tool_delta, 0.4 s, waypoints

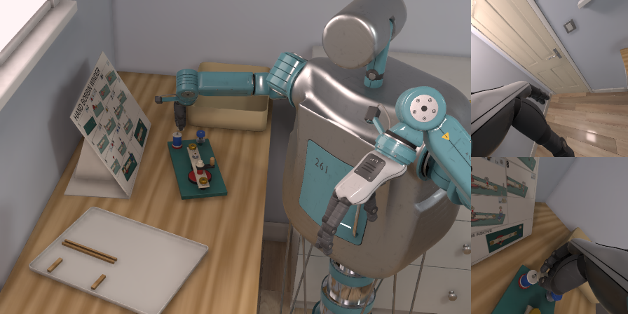R -120 1089 1824, 0 100 -1, -11 1 99, 5, tips 15 34 124, 24 55 125, 5 53 125. L 215 684 839, 0 100 0, 76 0 65, 96, tips 15 12 123, 21 -106 124, 4 -106 125. Base. Camera 1188, 3 55 83, 100 -5 0

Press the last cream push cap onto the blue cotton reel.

R512500508499494500495t501515495i499494498m500493497 L500500500 B500500500
